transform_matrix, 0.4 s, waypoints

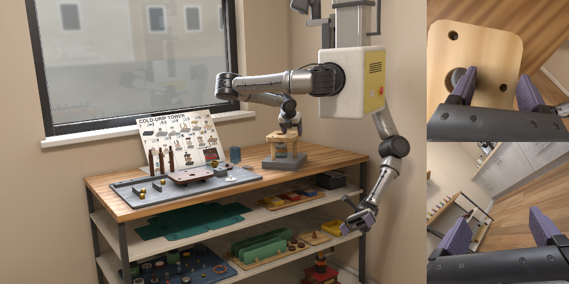R -98 238 681, -7 100 5, 85 8 -52, 94. L 311 -55 969, 10 -49 -86, -98 -19 -1, 65. Base. Camera -595 1670 1344, 62 -76 -21, -78 -62 -6
right matrix: 0.524 0.849 -0.068 -0.098 -0.006 0.083 0.997 0.238 0.852 -0.521 0.048 0.681; gripper: 0.094
left matrix: 0.157 -0.982 0.103 0.311 -0.849 -0.188 -0.494 -0.055 0.504 -0.010 -0.864 0.969; gripper: 0.065
base: 0.000 0.000 0.000

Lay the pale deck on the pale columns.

right matrix: 0.524 0.849 -0.068 -0.098 -0.006 0.083 0.997 0.238 0.852 -0.521 0.049 0.682
left matrix: 0.158 -0.982 0.103 0.311 -0.851 -0.188 -0.491 -0.055 0.501 -0.010 -0.865 0.968; gripper: 0.076
